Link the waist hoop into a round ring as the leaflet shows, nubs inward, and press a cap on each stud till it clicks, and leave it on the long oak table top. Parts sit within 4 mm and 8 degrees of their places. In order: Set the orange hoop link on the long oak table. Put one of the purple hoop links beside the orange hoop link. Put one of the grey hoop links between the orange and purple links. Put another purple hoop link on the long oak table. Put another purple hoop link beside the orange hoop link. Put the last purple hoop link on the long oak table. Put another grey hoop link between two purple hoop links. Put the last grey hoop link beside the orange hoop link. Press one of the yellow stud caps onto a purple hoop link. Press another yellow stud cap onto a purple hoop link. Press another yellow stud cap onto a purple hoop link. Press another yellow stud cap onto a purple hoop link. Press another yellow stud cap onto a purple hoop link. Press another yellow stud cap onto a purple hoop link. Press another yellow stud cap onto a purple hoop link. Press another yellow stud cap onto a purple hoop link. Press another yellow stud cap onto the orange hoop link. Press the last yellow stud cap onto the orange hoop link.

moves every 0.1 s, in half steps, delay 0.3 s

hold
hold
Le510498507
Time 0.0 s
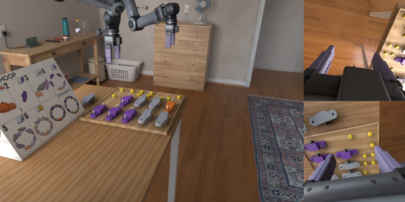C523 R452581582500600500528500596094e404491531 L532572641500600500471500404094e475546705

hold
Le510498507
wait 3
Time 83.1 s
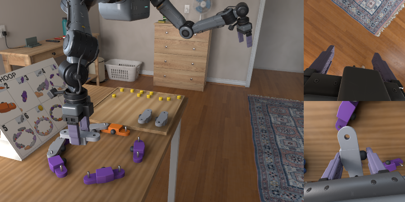C523 R447603418501600501522499597056e445508487 L650567647531594517519511402094e563552681

hold
R497500497
hold
hold
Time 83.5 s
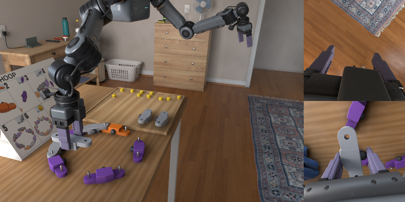C523 R445602411500600500528500596056e453514488 L650567647531594517519511402094e563552681

R500502500 L500502500
R500510500e501516501 L500512500e500512500
R500526500e503532500 L500528500e500528500
R500540500e500542500 L500542500e500540500
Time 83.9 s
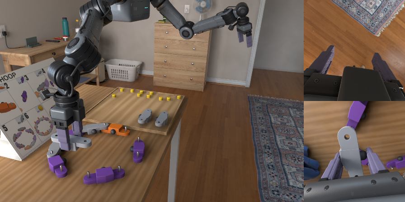C523 R444602411500600500528500596056e453514488 L650567647531594517519511402094e563552681

R500550500e499546501 L500550500e497544500
R500548500e499546501 L500548500e497544500
R500542500e500542500 L500542500e499542501
R500540497e500540500 L500540500e500540500
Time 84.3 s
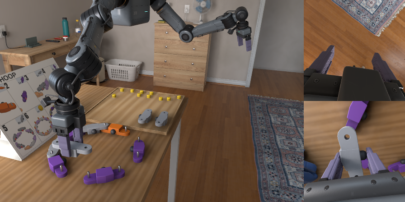C523 R444611411500600500528500596056e453522489 L650576647531594517519511402094e562560680

R500538497e500540500 L499540499e500540500
R500538500e500540500 L499540499e500540500
R500536500e500538500 L500536500e500540500
R500526500e501534499 L500526500e504536501
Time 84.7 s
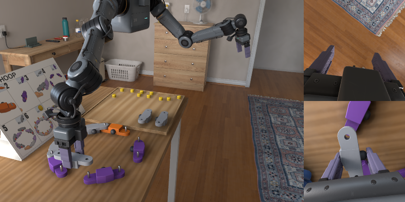C523 R444619411500600500528500596056e453530489 L650584647531594517519511402094e562567681

R500512500 L500512500
hold
hold
hold
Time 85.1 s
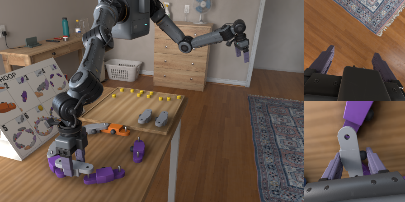C523 R444626411500600500528500596056e453538488 L650591647531594517518511402094e563576681

R500500500
hold
R500500500500502500500
hold
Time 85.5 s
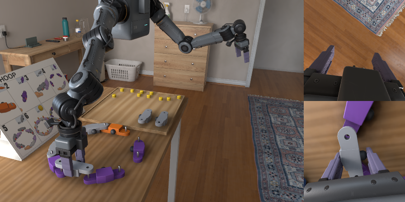C523 R444626411500600500528500596056e453538488 L650591647531594517519511402094e563576681

R500504500
R500508500
R500512500
R500512500
R500510500
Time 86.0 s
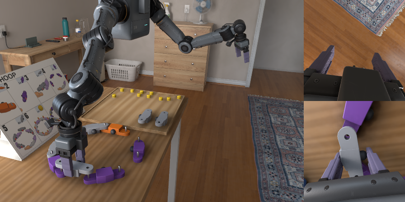C523 R444626411500600500529500596056e453539489 L650591647531594517519511402094e563576681

R500510500
R500510500
R501512499
R499512499
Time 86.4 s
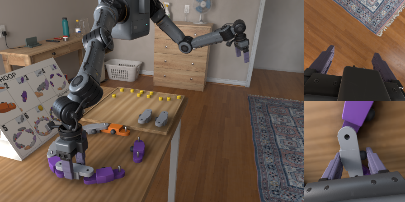C523 R444629411500600500529500596056e453540489 L650591647531594517519511402094e563576681

R499510499
R500508497500500500512
hold
R500500500
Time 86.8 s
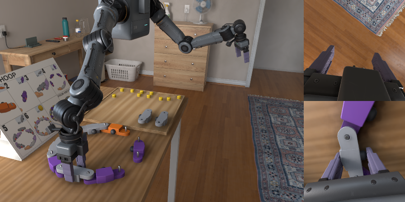C523 R444632411500600500529500596056e452542489 L650591647531594517519511402094e563576681

hold
hold
hold
hold
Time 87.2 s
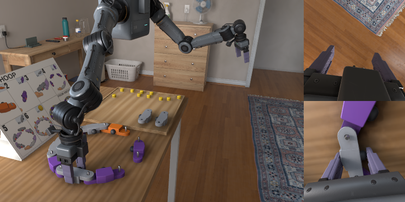C523 R444632411500600500529500596056e453542490 L650591647531594517519511402094e563576681

hold
R500496500
R500482500
R500464500
R501448499
R501442501e487446487
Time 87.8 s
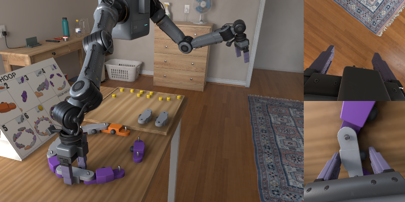C523 R444632411500600500529500596068e453542489 L650591647531594517519511402094e563576681

R509454520500492500500e449422484
R518470542503482500500e412422493
R529482562503474500500e388446506
R538490573500468500500
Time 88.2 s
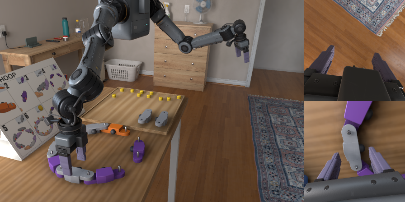C523 R445622411500600500529500596068e452534487 L650591647531594517519511402094e563576681

R544490579500462500500
R551498591501458499500
R555500601501454499500
R554502605503454500500
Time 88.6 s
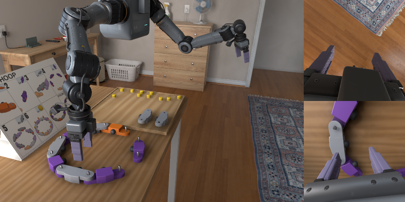C523 R450617423500600500511500599068e429522489 L650591647531594517518511402094e563576681

R553502604503454500500
R555500604501452499500
R553502604501452499500
R553502604503454500500e500504503
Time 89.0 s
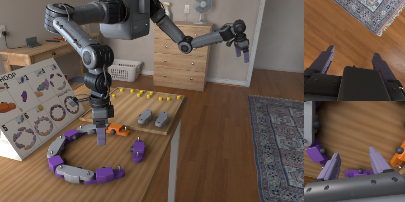C523 R462616444500600500477500597068e416519493 L650591647531594517518511402094e563576681

R554502602503454500500e511506497
R555500604501454499500e518506493
R554500602500454500500
R553502601501454501500
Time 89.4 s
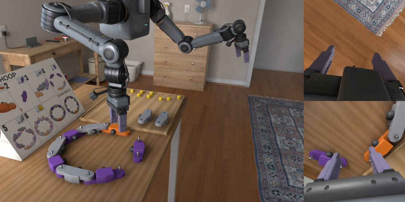C523 R475616470500600500440500580068e413519495 L650591647531594517519511402094e563576681

R551502597503456500500
R545502588501460499500
R537508574500466500500
R531516557501474501500
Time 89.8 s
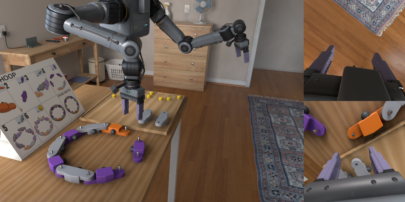C523 R486616490500600500418500557068e419520492 L650591647531594517519511402094e563576681

R522516538501482499500
R512512525501488499500
R506508514500494500500
hold
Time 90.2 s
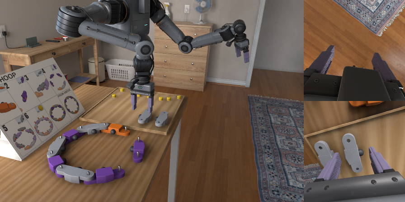C523 R495618506499600500406500534068e430521488 L650591647531594517519511402094e563576681

hold
hold
hold
hold
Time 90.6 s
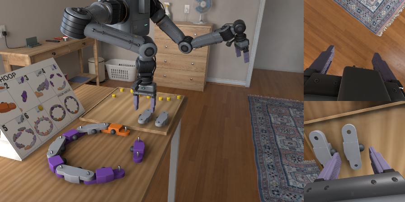C523 R497620510500600500404500528068e433522488 L650591647531594517519511402094e563576681

R500514500
R500528500
R499536501
R500538500
R500532500
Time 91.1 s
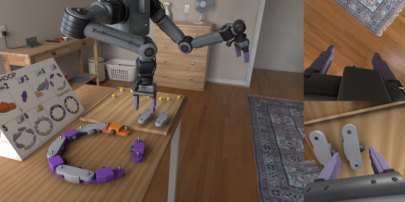C523 R497621510500600500404500528068e434523488 L650591647531594517519511402094e563576681

R500520500
R499510499
hold
hold
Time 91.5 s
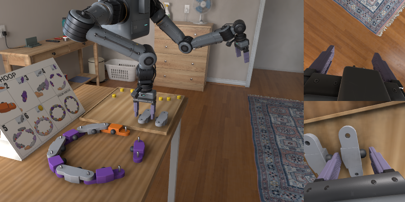C523 R497630510500600500404500528068e436525487 L650591647531594517519511402094e563576681

R500500500500500500460
R500500500500500500460
R500500500500500500460
R500500500500500500460
R500500500500500500490
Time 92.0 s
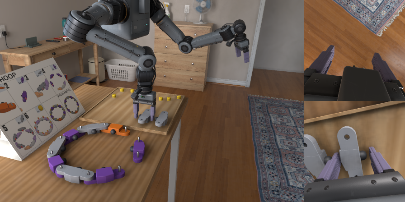C523 R496630510500600500404500528068e436525487 L650591647531594517519511402094e563576681

R500500500500500500490
R500500500500500500490
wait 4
R500484500
R500468500
R501454499
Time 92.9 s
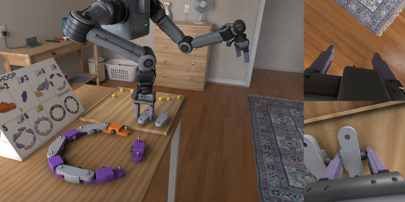C523 R496630510500600500404500528056e436525487 L650591647531594517519511402094e563576681

R500450497
R498458476500502500500
R495470453501506501500
R492480425500508500500
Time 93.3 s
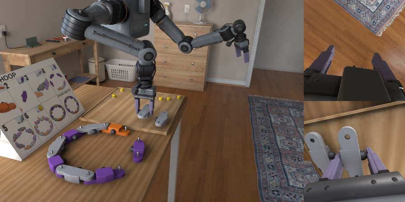C523 R496621509500600500404500528056e433523488 L650591647531594517518511402094e563576681

R489488403500510500500
R484496390500512500500
R485500383500512500500
R485500380499512501500
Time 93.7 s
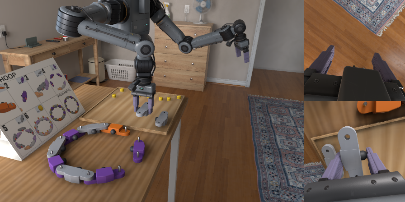C523 R495617497500600501405500533056e429521489 L650591647531594517518511402094e563576681

R485500380497512500500
R487498381499512499500
R485500380499514499500e534498491 Le500500500
R485500380497514500500e548500488
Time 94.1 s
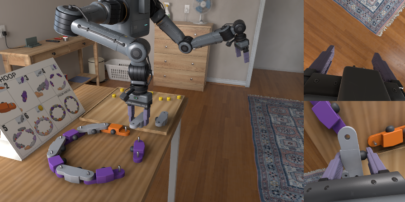C523 R491617467500600501409499542056e427521489 L650591647531594517519511402094e563576681

R487498381497512500500e559502488
R486508397499510501500e569506489
R490514412499508501500
R495516436497506500500
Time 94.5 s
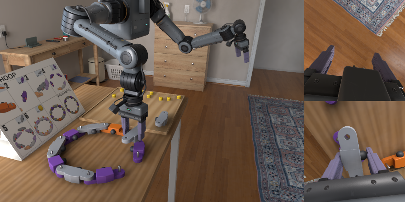C523 R488617444500600501414500551056e434521488 L650591647531594517519511402094e563576681

R496518458497504500500
R498526479
R500530494500502500500
R500524500
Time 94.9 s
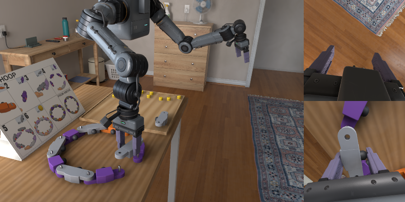C523 R486620426500600500417500556056e451524486 L650591647531594517519511402094e563576681

R500514500
R500506500
hold
hold
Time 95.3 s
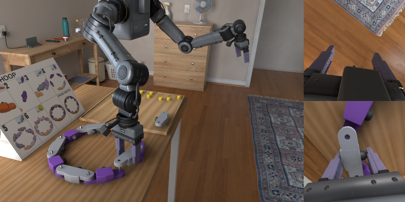C523 R486625425500600500417500556056e455527486 L650591647531594517519511402094e563576681

hold
hold
R501500499
hold
R499504499
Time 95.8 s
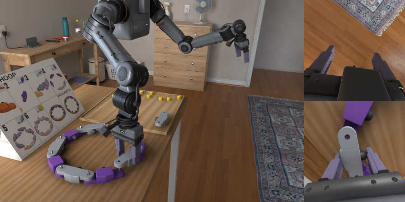C523 R485626426500600500417500556056e454527486 L650591647531594517519511402094e563576681

R499510499
R500512500
R500510500
R500510500
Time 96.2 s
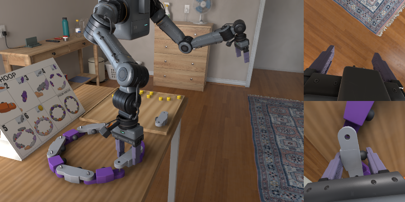C523 R485627425500600500417500556056e455528487 L650591647531594517519511402094e563576681

R500510500
R500510500
R501510499
R501510499
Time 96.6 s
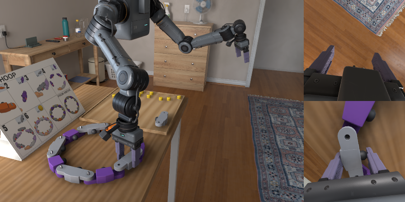C523 R485629425500600500417500556056e456529487 L650591647531594517519511402094e563576681

R500510500
R500510500500500500512
hold
R500500500
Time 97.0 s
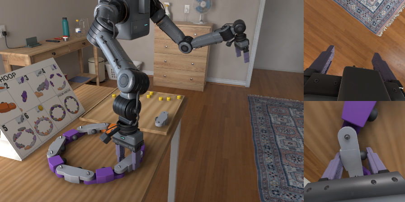C523 R485632425500600500417500556056e457531487 L650591647531594517519511402094e563576681

hold
hold
hold
hold
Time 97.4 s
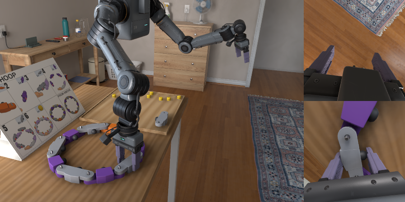C523 R485632425500600500417500556066e458531487 L650591647531594517519511402094e563576681

hold
R500496500
R500482500
R500464500
R499448499
R501440501
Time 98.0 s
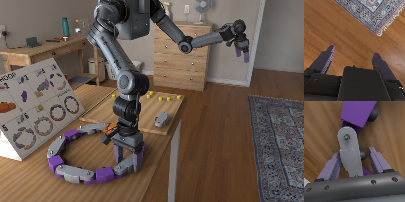C523 R485632425500600500417500556068e458531487 L650591647531594517519511402094e563576681

R509452520500498500500
R516470544500496500500
R524484568501492501500
R531490583501490501500
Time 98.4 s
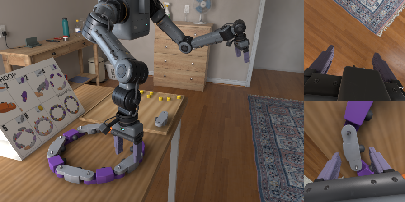C523 R485622425500600500417500556068e453525486 L650591647531594517518511402094e563576681

R537494594501490499500
R540498603501488499500
R540500605500488500500
R541500607500488500500
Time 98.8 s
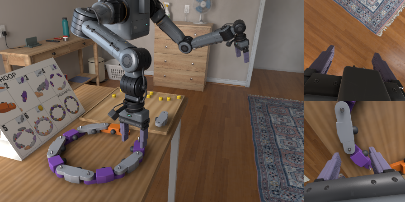C523 R492617442500600500414500551068e439521487 L650591647531594517519511402094e563576681

R540500605503488500500
R540500605503488500500e515496496
R540500605500488500500
R540500603500488500500
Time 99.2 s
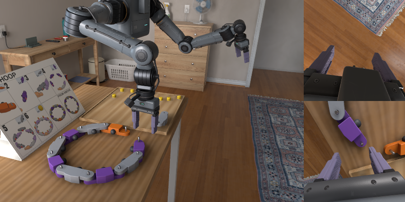C523 R501616465500600500410500543068e436521487 L650591647531594517519511402094e563576681

R537502597503488500500
R534504586503490500500
R527512567500492500500
R519516552500494500500
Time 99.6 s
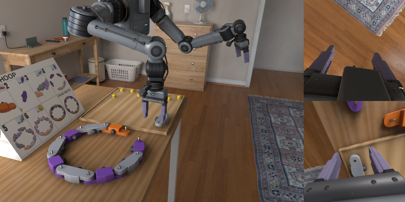C523 R510616488500600500406500534068e443522486 L650591647531594517519511402094e563576681

R513514535
R507510521
R504506510501498499500
hold
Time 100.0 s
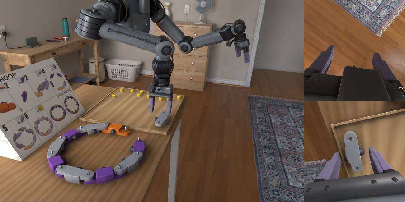C523 R515619502500600500404500529068e450524486 L650591647531594517519511402094e563576681

hold
hold
R500514500e506498500
R499528501
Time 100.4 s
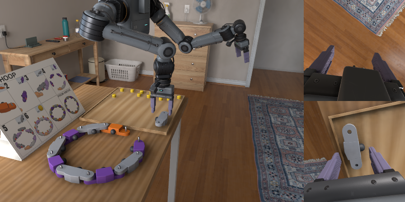C523 R516620504501600500404500528068e450524486 L650591647531594517519511402094e563576681

R499536501
R499538501
R500530500
R500520500
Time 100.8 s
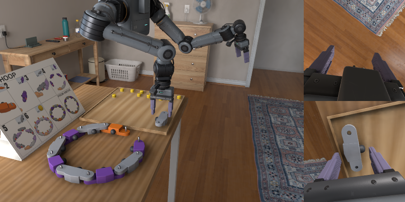C523 R516623504501600501404500528068e451524486 L650591647531594517519511402094e563576681

R500510497
hold
R500500500
R500500500499500501460
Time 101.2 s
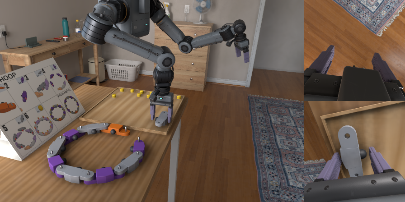C523 R516630504501600501404500528068e453527486 L650591647531594517519511402094e563576681

R500500500499500501460
R501500501500500500460
hold
R500500500500500500460
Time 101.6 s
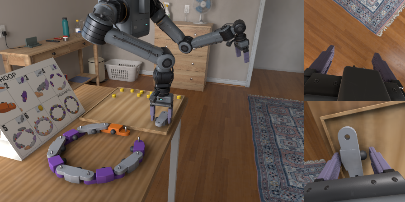C523 R516630504500600500404500528068e453527486 L650591647531594517519511402094e563576681

R500500500500500500490
R500500500500500500490
R500500500500500500490
hold
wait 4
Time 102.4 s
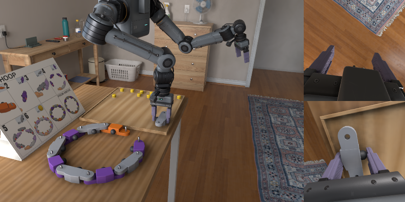C523 R516630504500600500404500528056e453527486 L650591647531594517519511402094e563576681

R500484500
R500468500
R500456500
R496450496500498500500
R483458480500486500500
R467470462500472500500
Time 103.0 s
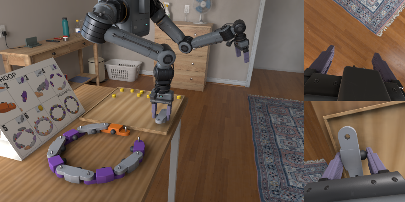C523 R516626504500600500404500528056e452526486 L650591647531594517519511402094e563576681

R448482441501456501500
R434490425500444500500
R422496414500436500500
R418500409500432500500
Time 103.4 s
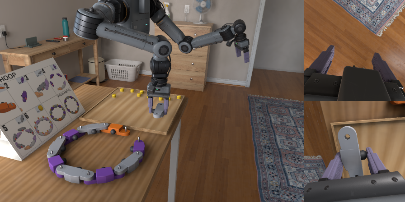C523 R511617498500600500401500513056e445522486 L650591647531594517518511402094e563576681

R427506418499436499500
R438512432499446499500
R455516451500460500500
R473518468499474501500
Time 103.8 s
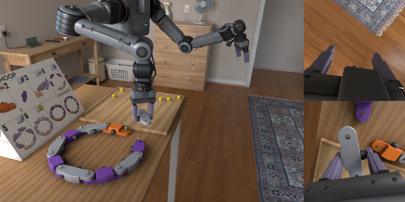C523 R493617479500600501406500465056e428521489 L650591647531594517518511402094e563576681

R488524483499486501500
R496528496500496500500
R500522500
R499514501
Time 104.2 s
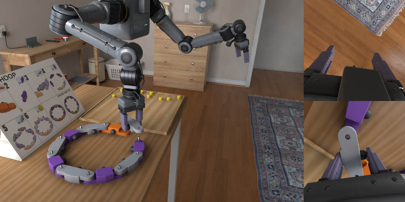C523 R485622469500600500420500441056e423520491 L650591647531594517519511402094e563576681

R500506500
hold
hold
hold
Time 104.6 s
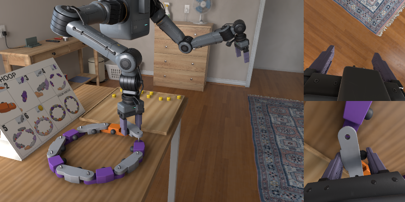C523 R484625470500600500419500441056e423521490 L650591647531594517519511402094e563576681

R500500500500498500500
hold
R501504499
R501508499
R500512500
R500512500
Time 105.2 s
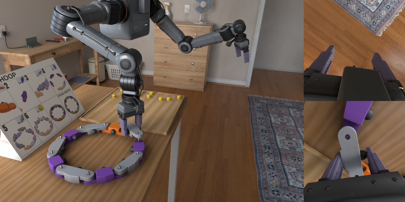C523 R484625469500600500420500440056e424521490 L650591647531594517519511402094e563576681

R500510500
R500510500
R500510500
R500510500
